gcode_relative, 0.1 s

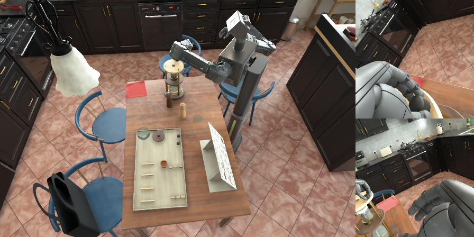R 301 -342 448, 8 86 -50, 100 -9 0, 27, tips 13 20 105, 18 59 106, 3 59 106, -11 60 102, -23 61 92. L 536 10 347, 0 1 -100, -100 -9 0, 18, tips 14 -24 104, 20 -54 105, 5 -55 105, -8 -33 51, -18 -33 46. Base. Camera -268 1220 1516, 32 -49 -81, -84 -55 0

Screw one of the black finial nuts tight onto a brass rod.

T2 G91 G1 X0.0 Y0.0 Z0.0 A-0.1 B-0.1 C-2.8 S2.8
T2 M100 (little) -0.1 -0.6 -1.0
